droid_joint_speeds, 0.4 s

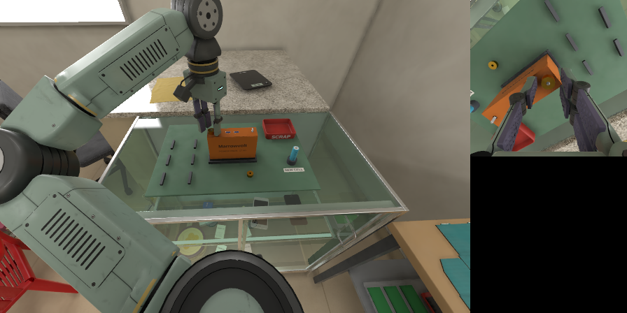R joints -63 107 61 107 64 111 164, 633 46 139, 1 0 -100, 60 80 1, 33. Torso joints 571. Base. Head -3 47. Camera 236 -4 433, 69 -3 -73, -5 -100 0

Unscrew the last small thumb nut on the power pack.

[0.00, 0.00, 0.01, 0.01, 0.01, -0.01, 0.00, 1.00, 0.004, 0.000, 0.000, 0.000, 0.00, 0.00]
